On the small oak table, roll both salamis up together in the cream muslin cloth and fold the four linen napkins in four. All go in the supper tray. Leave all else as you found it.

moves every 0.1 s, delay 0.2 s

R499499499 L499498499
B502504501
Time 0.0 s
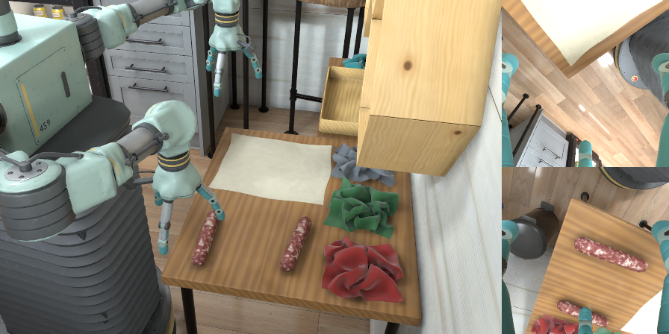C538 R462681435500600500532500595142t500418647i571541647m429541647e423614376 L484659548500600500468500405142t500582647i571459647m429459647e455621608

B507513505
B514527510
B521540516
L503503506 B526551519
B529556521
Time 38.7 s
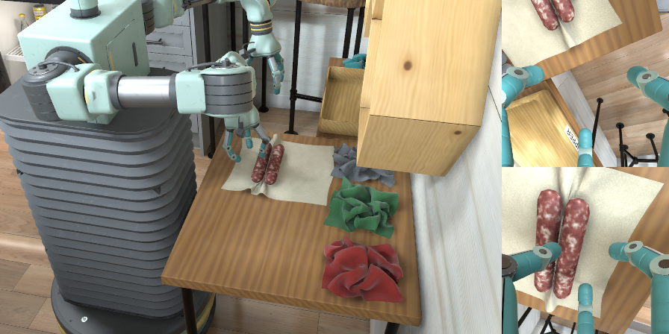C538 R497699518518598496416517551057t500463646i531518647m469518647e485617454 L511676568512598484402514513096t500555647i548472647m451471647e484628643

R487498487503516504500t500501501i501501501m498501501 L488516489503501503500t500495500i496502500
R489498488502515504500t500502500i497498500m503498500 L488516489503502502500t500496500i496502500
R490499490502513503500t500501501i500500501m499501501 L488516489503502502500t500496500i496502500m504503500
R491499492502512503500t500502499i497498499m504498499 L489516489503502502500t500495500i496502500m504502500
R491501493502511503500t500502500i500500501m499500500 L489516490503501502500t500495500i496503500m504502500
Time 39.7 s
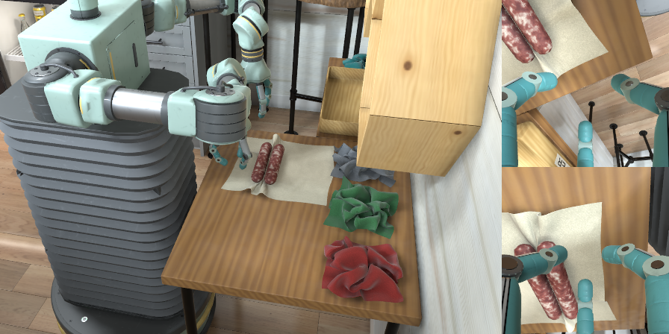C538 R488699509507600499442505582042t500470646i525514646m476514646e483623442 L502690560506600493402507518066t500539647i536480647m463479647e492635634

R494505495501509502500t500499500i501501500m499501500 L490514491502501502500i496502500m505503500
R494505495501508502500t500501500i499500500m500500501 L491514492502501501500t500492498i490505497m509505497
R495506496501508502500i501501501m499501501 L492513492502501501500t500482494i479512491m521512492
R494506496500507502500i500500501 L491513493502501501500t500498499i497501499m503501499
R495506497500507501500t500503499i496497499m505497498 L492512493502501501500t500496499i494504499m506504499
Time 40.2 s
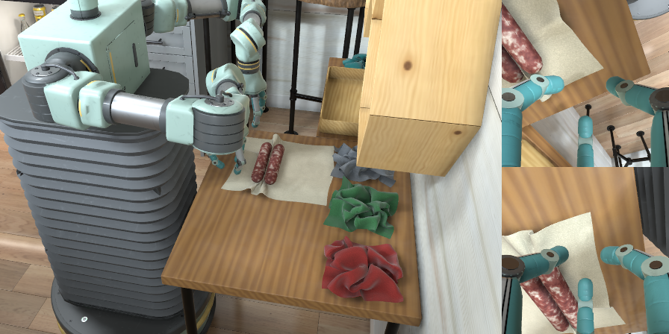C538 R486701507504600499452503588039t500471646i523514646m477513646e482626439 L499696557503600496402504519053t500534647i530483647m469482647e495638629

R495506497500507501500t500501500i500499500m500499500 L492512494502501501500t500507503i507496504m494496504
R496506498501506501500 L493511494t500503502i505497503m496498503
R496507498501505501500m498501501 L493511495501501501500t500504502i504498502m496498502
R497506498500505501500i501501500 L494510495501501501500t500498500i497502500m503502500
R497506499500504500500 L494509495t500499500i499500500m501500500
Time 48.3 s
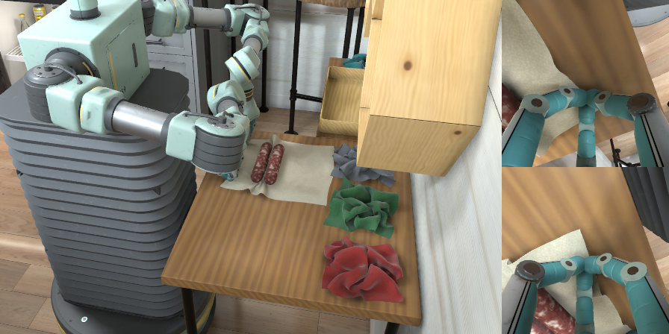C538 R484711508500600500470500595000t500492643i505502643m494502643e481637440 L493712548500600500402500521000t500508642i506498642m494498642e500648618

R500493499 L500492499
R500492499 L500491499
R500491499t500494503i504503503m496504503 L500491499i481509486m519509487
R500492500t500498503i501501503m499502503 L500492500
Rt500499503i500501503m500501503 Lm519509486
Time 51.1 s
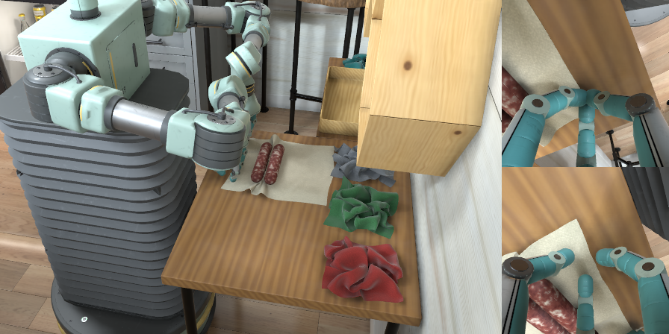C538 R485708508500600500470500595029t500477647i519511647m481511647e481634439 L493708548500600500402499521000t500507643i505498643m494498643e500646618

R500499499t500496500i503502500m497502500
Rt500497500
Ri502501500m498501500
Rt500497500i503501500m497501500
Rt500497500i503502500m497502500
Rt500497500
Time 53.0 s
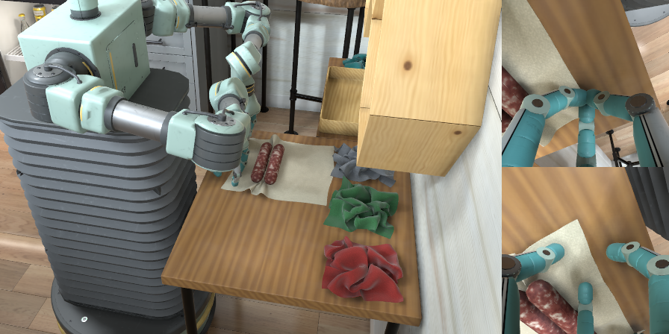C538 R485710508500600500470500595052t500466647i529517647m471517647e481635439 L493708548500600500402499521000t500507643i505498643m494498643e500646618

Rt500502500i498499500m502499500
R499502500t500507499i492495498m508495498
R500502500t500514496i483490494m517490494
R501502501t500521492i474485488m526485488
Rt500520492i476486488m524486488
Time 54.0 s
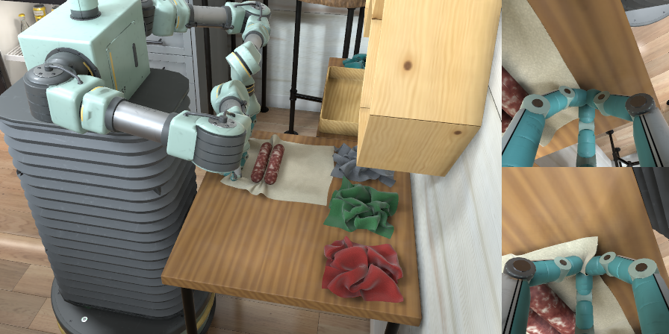C538 R486711508500600500470500595002t500488641i507503638m493503638e481637440 L493708548499600500402499521000t500507643i505498643m494498643e500646618

R501499501
R501499501t500500502i501501502m499501502
R501499502t500496503i504503503m496503503
R501499502t500493503i507504503m494504503
R502500501t500496502i504502502m496502502
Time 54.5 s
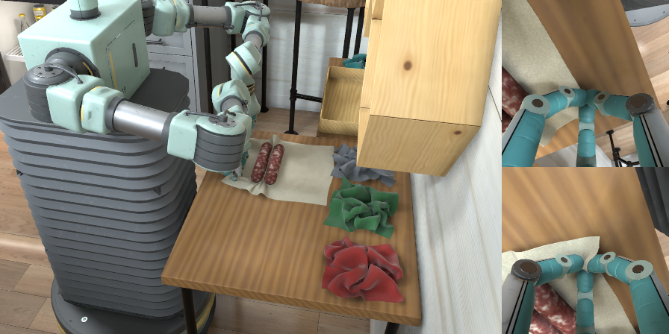C538 R487711509500600500470500595004t500489643i508504643m492504643e482637441 L493708548500600500402500521000t500507643i505498643m494498643e500646618

R502500501t500496502i502501501m497502502
R502501501t500500501i497499499m502499499
Rt500508497i488494494m511494494
R501501501t500515492i480489487m519489487
R501501501t500517490i478487484m521488485
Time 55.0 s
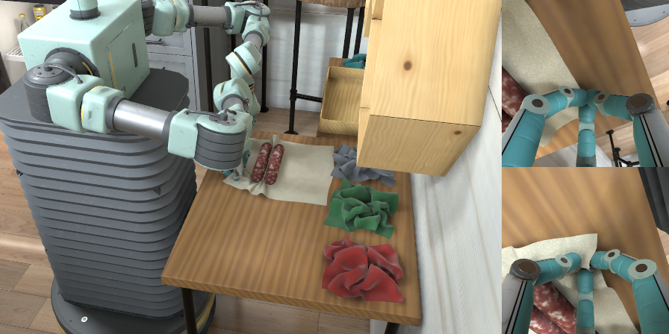C538 R488711510500600500470500595012t500486645i513507646m488507645e482636441 L493708548500600500402500521000t500507643i505498643m494498643e500646618

R501500502i481489486
R501499501
R501499501
hold
hold
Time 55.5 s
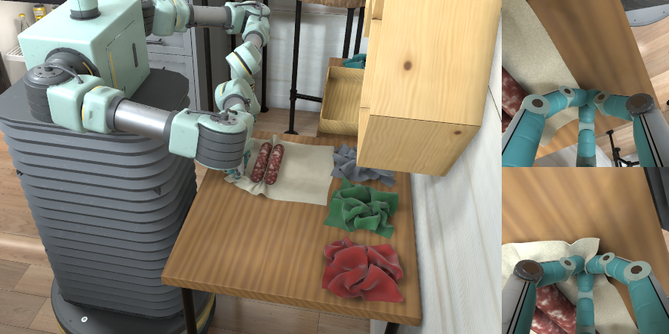C538 R489711510500600500470500595000t500491643i507504643m493504642e482637442 L493708548500600500402500521000t500507643i505498643m494498643e500646618

hold
R499499500
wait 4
R499497499 L500497499
R499494499500499500500 L501494499
R500491499 L503492499
R500489499 L504491499
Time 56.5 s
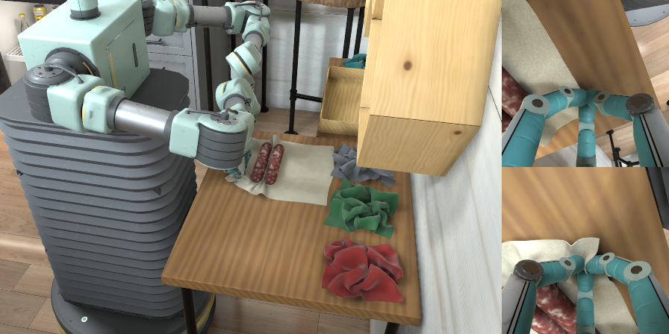C538 R489711511500600500470500595000t500491643i507504643m493504643e482637443 L493708548499600500402499521000t500507643i505498643m494498643e500646618

R501489499 L505490499
R501488498 L505490499
R502488498 L506489499
R502488498 L507489498
R503488498 L508489498
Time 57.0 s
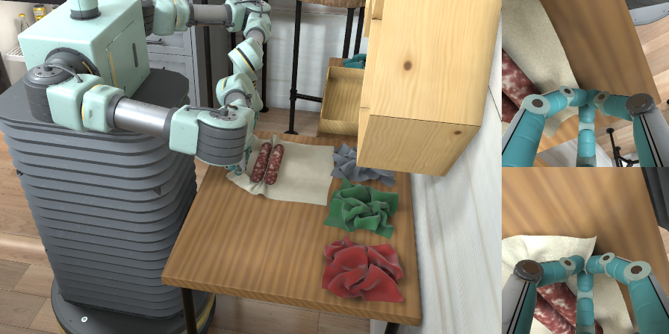C538 R489708510500600500469500595000t500491643i507504643m493504643e482634442 L495705548499600500402500521000t500507643i505498643m494498643e501643618

R505488498 L509489498500500499500
R507488497 L510489498
R509489497 L511489498
R510490496 L512490497
R510490496 L511490497
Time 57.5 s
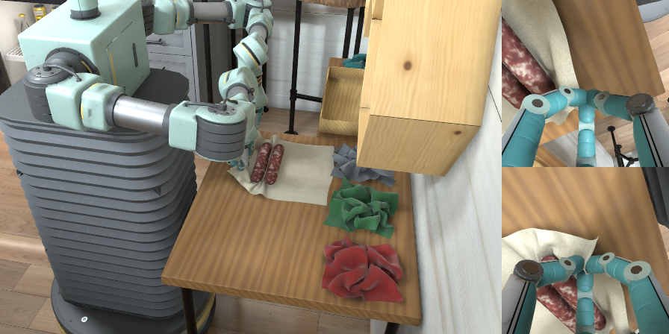C538 R491703510500600500469500595000t500491643i507504643m493504643e482631441 L499701548500600500402500521000t500507643i505498643m494498643e502640617

R509490496 L510490497
R508490497 L508490498
R506490498 L507490498
R506490498 L506491498
R505490498 L505491498
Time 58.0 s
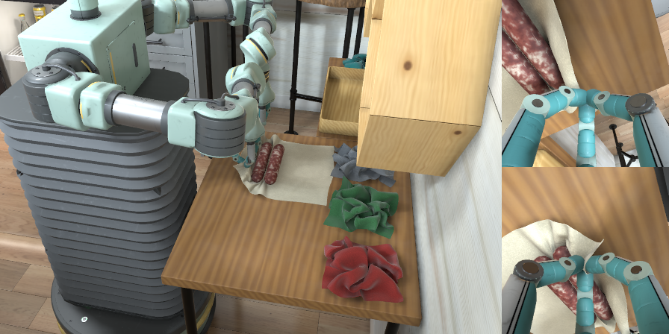C538 R496699508500600500469500595000t500491643i507504643m493504643e482628441 L504697547500600500402500521000t500507643i505498643m494498643e502637616

R504491497 L504492498
R503492498 L503492499
R502493498 L502493499
R502493498 L502493499
R501494498 L501494499
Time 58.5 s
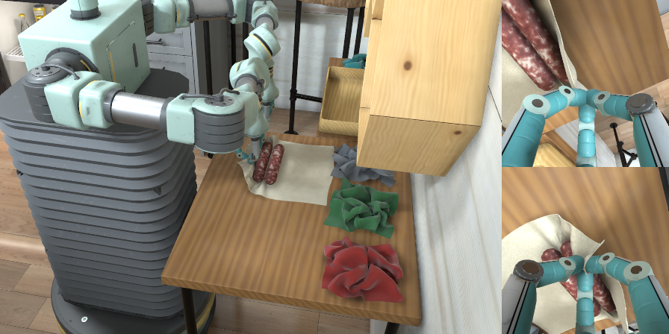C538 R498696508500600500469500595000t500491643i507504643m493503642e482625440 L506694546500600500402500521000t500507643i505498643m494498643e503635616

hold
hold
hold
hold
hold
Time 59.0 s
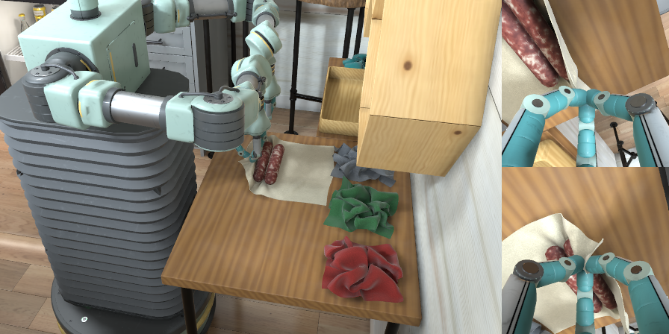C538 R499694507500600500469500595000t500491644i507504643m493503642e482624440 L507693546500600500402500521000t500507643i505498643m494498643e503634616

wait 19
R500496499 L500497499
R501494499 L502495499
R503492499 L503493499
R503492499 L504492499
R504493499 L504493498
R505493498 L505493498
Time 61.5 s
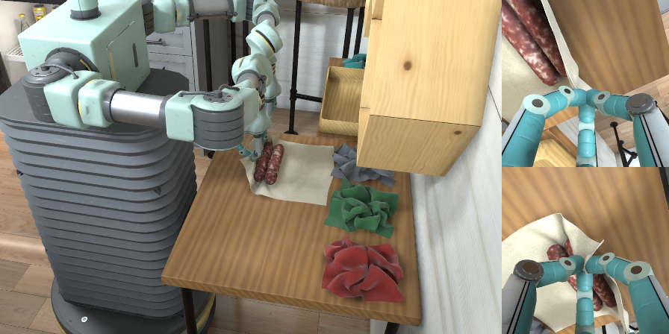C538 R499693507500600500469500595000t500491643i506504643m493503643e482623440 L508692546500600500402500521000t500507643i505498643m494498643e503633616

R506494498 L506494498
R508495497500501499500 L507495498
R509497497 L509497498
R510499497500500500500 L510499497500500501500
R512501497500500501500 L512502497500500502500
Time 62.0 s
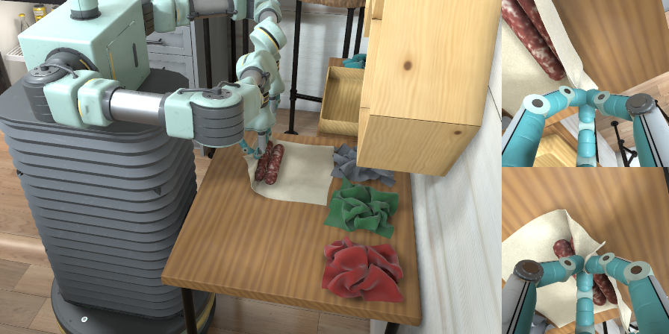C538 R502691506500600500469500595000t500491643i506504643m493503643e482622440 L510690545500600500402500521000t500507643i505498643m494498643e504631615

R514503497500500502500 L514503496501500502500
R515504496500500503500 L515505496501500503500
R515506496501500503500 L515506496501500503500
R514507496501500503500 L515507497501500503500
R513508497501500503500 L514508497501500503500
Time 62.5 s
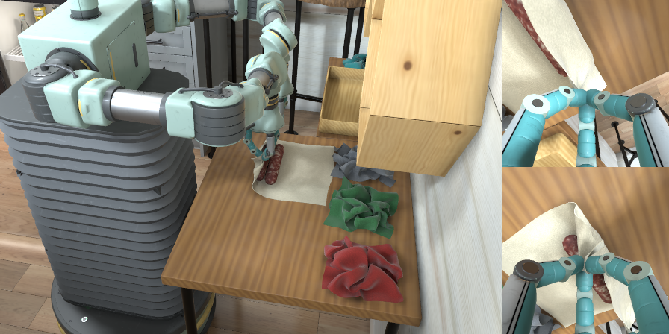C538 R507692505498600500470499595000t500491644i506504643m493503643e482622441 L516691544498600501402498521000t500507643i505498643m494498643e504631613

R511508497501500503500 L512508497
R510508497 L510508497500500502500
R509508497500500502500 L508509498500500502500
R507508498 L507509498
R506509498500500501500 L506510498500500501500
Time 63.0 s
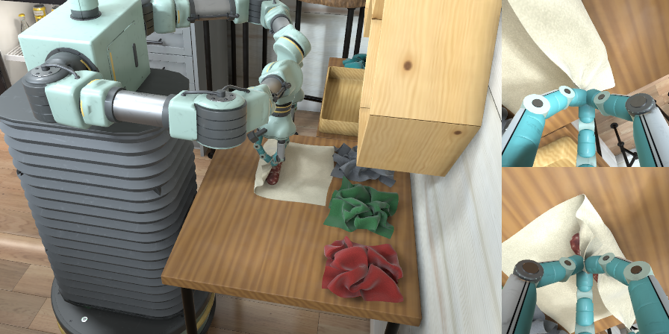C538 R513696504494600501470497595000t500491644i506504643m493503643e483625442 L522695543493600502403493521000t500507643i505498643m494498643e506632609

R505510499500500501500 L505510498500500501500e502511492
R505510498501500501500 L505510498
R504510499 L504510498501500501500
R503509498 L503510499
R502509499500500501500 L502509499
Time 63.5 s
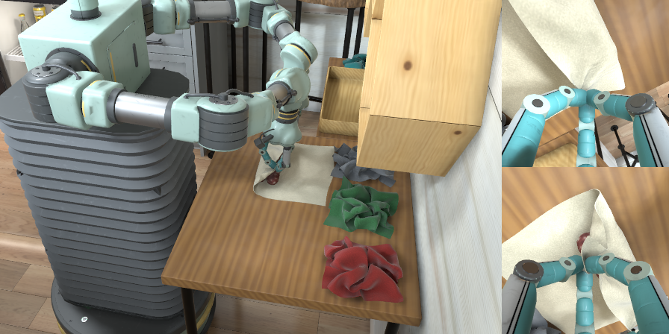C538 R516700503491600501470496595000t500491643i506504643m493503643e483628444 L524699542491600502403491521000t500507643i505498643m494498643e506636607

R501509499 L501508499
R501507499 L501507499
R500505499
L499502499500500500500
hold
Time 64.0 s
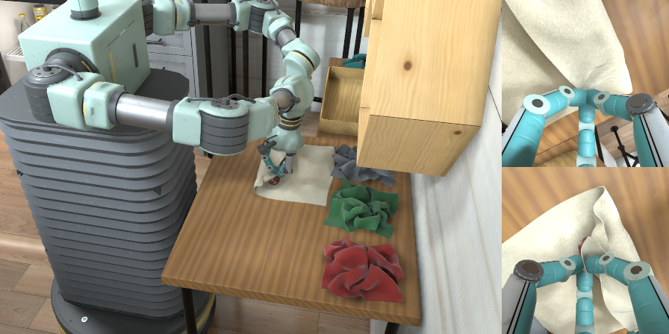C538 R517704503490599502470495595000t500491643i506504643m493503643e484630445 L526703542490599502403490521000t500507643i505498643m494498643e506638606

hold
hold
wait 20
R500499499 L501499500
R501499499t500514492i483490488m518491487 L502499499500500501500i480510486
R503499499t500513493i485491490m517492489 L504498499t500491495i486507491m514506491
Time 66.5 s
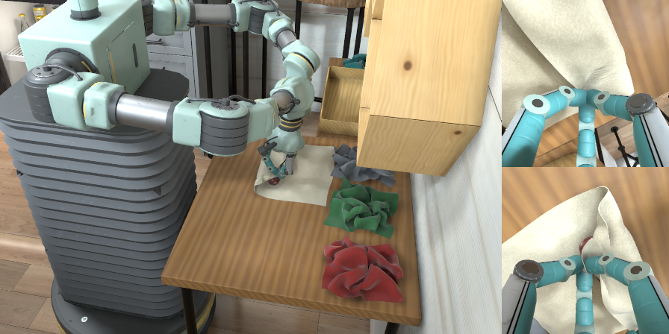C538 R517705503490599502470495595000t500491644i506504642m492503643e484631445 L526704542490599502403490521000t500507643i505498643m494498643e506639606

R504499499t500512493i486491490m516492489 L504498498t500501500i499499499m501499499
R504499498t500508496i490494494m511495493 L504498499t500508503i508494503m493494503
R504498498t500498500i502500501m500501500 L504499499t500510503i510493503m490493503
R504498498t500491502i509505504m492506503 L504499499t500509503i510494503
R504498498t500490503i511506505m491507504 L504498498m493496502
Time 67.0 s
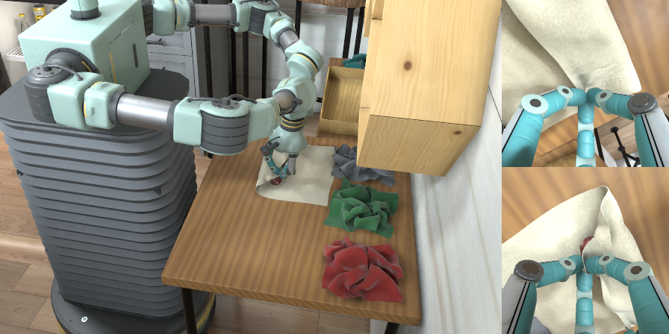C538 R519704503490599502470495595001t500490644i506504642m492503643e484631446 L528704542489599502403489521004t500512645i508496644m492496644e507638605

R504498499t500489503i513507504m489508504 L504498498t500505501i505497501m495497501
R504497499t500494501i509505502m493504501 L505498498t500504500i504498500
R504496499t500495500i510505501m495503500 L505497499500500499500t500505500i504497500m496497500
R505494498500500499500t500498500i507505501 L505495499i503498500m497498500
R505491498500500498500t500496500i507504500m496502500 L505492498499500497500t500504500i504498500m496497500
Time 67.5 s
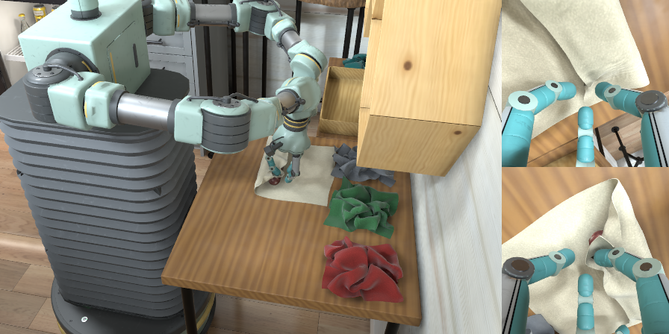C538 R521704502490599502470495595027t500478647i518510647m481511647e484630447 L530704541489599502403489521026t500521647i518490646m482490647e507638604

R505489498500500497500i502501500 L505490498499500497500m497498500
R503491499500500497500i499500500m498501500 L503491498499500497500i502499500
Ri498499500
hold
L499498500
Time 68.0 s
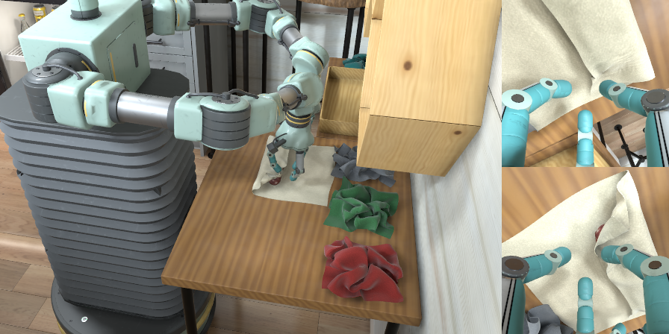C538 R524701502492600502470496595037t500474647i524514647m478513647e484628447 L532702541492600501403492521035t500526647i522487646m478487647e507636603

hold
R499499499
R500498498500498499500 L500497499500498499500t500501500i501499500m499500500
R502496497500495497500 L502496499500495497500
R504494496499492495500t500498500i501501500m498501500 L505494499500492495500t500502500i502499500m498499500
R506492495499490494500 L506493499499489494500
R507492495499488493500t500498500i502501500m498501500 L508492499499488493500t500502500i502499500m498499500
